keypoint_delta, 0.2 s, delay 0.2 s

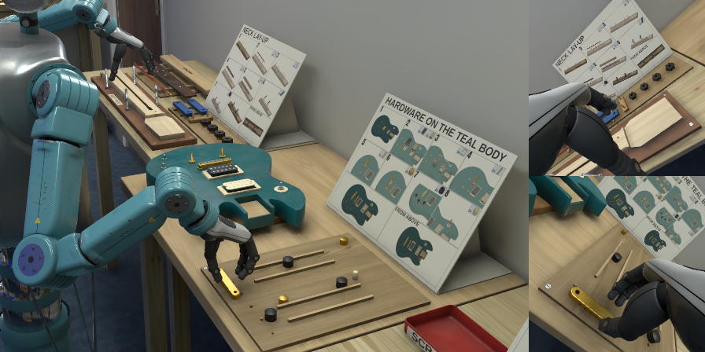R -55 717 1135, 0 100 0, 91 0 42, 29, tips 15 25 125, 24 69 126, 7 69 126. L -365 564 1927, 0 100 0, -85 0 -53, 96, tips 15 12 123, 21 -106 124, 4 -106 125. Base. Camera 1612, 1 41 91, 100 -1 0

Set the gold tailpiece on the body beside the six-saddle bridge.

R499523500502500499502499499t500500500 L500500500
